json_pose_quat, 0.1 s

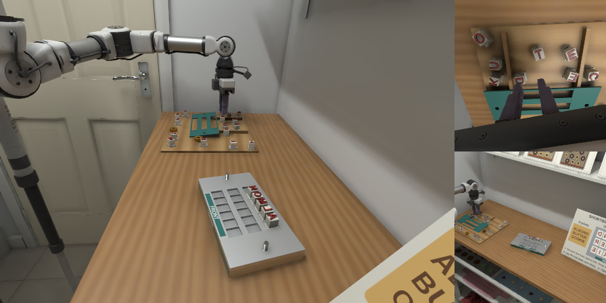R 800 203 65, 1 0 -100, 2 -100 0, 26. Base. Camera 571 -640 329, 26 85 -45, 96 -26 5
{"arm": {"position": [0.800, 0.203, 0.065], "rotation": [0.002, 1.000, 0.009, 0.003], "gripper": 0.026}, "base": [0.000, 0.000, 0.000]}

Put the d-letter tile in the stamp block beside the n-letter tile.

{"arm": {"position": [0.803, 0.221, 0.058], "rotation": [-0.002, 1.000, -0.021, 0.005]}}
